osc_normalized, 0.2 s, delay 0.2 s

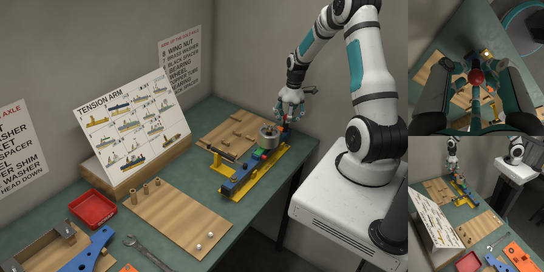R 444 -363 138, 0 0 -100, 10 99 0, 45, tips 0 -30 147, 29 -9 147, 18 25 146, -18 24 146, -29 -9 146. Base. Camera -17 802 953, 49 -62 -61, -78 -63 2

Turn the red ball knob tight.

[0.000, 0.000, 0.000, 0.000, 0.000, 0.000, 0.55, 0.000, 0.032, 0.000, -0.031, 0.012, 0.000, -0.021, -0.032, 0.004, 0.022, -0.032, -0.001, 0.035, 0.013, -0.002, 0.000, 0.000, 0.000]
